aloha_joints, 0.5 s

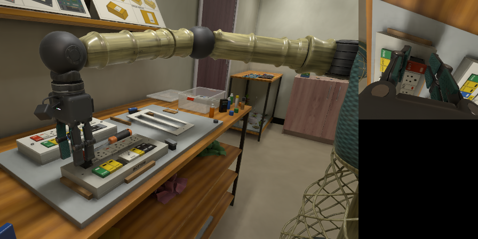R joints 94 24 81 64 97 86 -4, 951 -122 873, -1 0 -100, 68 -73 0, 41. Torso joints 562. Base. Camera 841 389 1138, -26 -91 -34, -97 25 5
[1.648, 0.412, 1.409, 1.112, 1.693, 1.493, -0.064, 0.36, 0.562, 0.000, 0.000, 0.000]

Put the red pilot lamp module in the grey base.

[1.634, 0.413, 1.402, 1.113, 1.688, 1.476, -0.063, 0.28, 0.562, 0.000, 0.000, 0.000]
